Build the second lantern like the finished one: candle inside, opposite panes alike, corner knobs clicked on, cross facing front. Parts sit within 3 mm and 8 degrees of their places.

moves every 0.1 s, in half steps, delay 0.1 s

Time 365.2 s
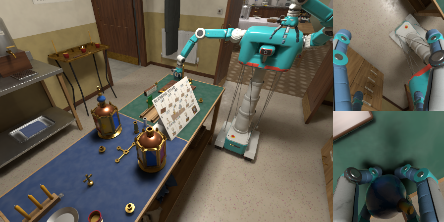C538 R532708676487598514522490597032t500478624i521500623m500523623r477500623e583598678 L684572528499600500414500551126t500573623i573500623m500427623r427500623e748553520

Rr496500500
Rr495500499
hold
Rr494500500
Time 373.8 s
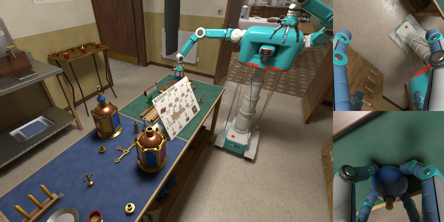C538 R537707675500600500522500598047t500471624i530500623m500532623r470500623e584599682 L684572528499600500414500551126t500573623i573500623m500427623r427500623e748553520

hold
Rt500516494
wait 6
R501494502
R501488502
R501486502
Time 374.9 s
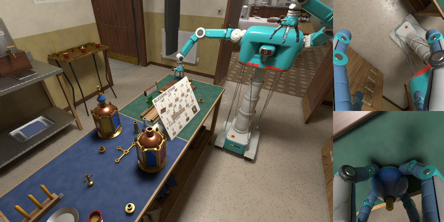C538 R537707675500600500522500598046t500472623i530500623m500531623r470500623e584599682 L684572528499600500414500551126t500573623i573500623m500427623r427500623e748553520

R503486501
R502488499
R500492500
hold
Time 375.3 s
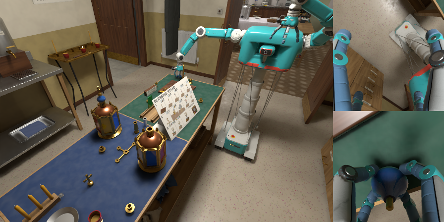C538 R537704675500600500522500598046t500472623i530500623m500531623r470500623e585596683 L684572528499600500414500551126t500573623i573500623m500427623r427500623e748553520

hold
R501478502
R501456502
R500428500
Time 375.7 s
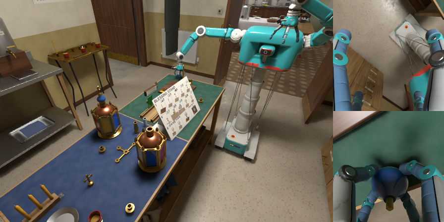C538 R537702675500600500522500598046t500472623i530500623m500531623r470500623e585595683 L684572528499600500414500551126t500573623i573500623m500427623r427500623e748553520

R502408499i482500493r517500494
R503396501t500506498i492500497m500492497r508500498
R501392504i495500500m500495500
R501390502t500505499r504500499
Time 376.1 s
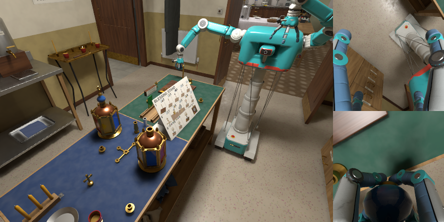C538 R537682675499600500522500598008t500488618i509500615m500509616r489500616e589582688 L684572528499600500414500551126t500573623i573500623m500427623r427500623e748553520

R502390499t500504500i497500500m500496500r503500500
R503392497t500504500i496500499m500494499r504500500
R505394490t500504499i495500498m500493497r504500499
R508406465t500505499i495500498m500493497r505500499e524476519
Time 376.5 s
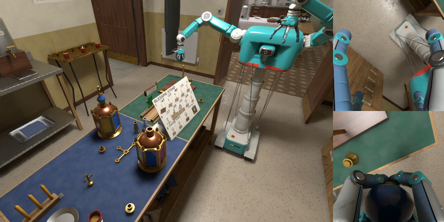C538 R537659674499600500522500598003t500491618i507500617m500508618r492500617e596570694 L684572528499600500414500551126t500573623i573500623m500427623r427500623e748553520

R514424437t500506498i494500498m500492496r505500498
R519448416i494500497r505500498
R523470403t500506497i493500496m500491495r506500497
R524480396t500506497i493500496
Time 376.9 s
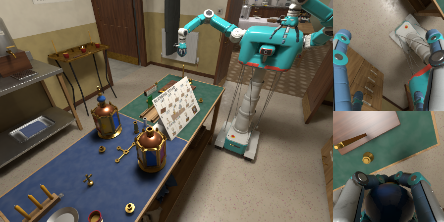C538 R541644656500600500522500598001t500493619i507500617m500507618r493500617e598567695 L684572528499600500414500551126t500573623i573500623m500427623r427500623e748553520

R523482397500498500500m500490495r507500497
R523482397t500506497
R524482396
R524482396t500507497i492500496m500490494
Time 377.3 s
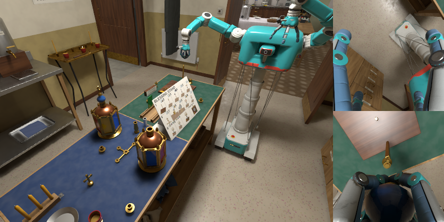C538 R547641634500600500521500598001t500493619i507500618m500507618r493500618e592571688 L684572528499600500414500551126t500573623i573500623m500427623r427500623e748553520

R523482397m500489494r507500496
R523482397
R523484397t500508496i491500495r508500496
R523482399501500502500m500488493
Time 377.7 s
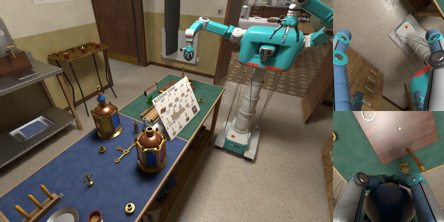C538 R552638611500600501521499598000t500493620i506500618m500507619r493500618e584579676 L684572528499600500414500551126t500573623i573500623m500427623r427500623e748553520

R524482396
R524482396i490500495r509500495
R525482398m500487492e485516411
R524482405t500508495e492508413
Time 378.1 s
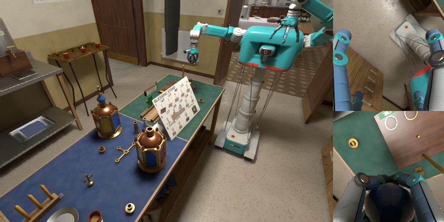C538 R557634588500600501521499598000t500493621i506500619m500507619r493500618e580584657 L684572528499600500414500551126t500573623i573500623m500427623r427500623e748553520

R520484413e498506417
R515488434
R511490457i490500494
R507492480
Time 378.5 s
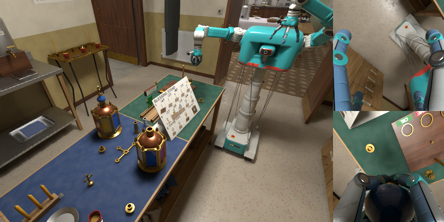C538 R561632573500600501521499598000t500493620i506500619m500507619r493500618e580585643 L684572528499600500414500551126t500573623i573500623m500427623r427500623e748553520

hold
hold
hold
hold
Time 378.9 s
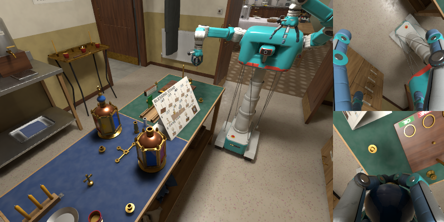C538 R561632572499600501521499598000t500493620i506500619m500507619r493500618e580585642 L684572528499600500414500551126t500573623i573500623m500427623r427500623e748553520

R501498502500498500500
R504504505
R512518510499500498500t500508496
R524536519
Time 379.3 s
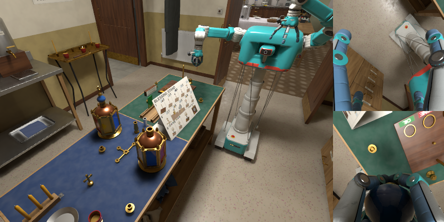C538 R562634573500600501520499598000t500493621i506500619m500507619r493500618e580586643 L684572528499600500414500551126t500573623i573500623m500427623r427500623e748553520

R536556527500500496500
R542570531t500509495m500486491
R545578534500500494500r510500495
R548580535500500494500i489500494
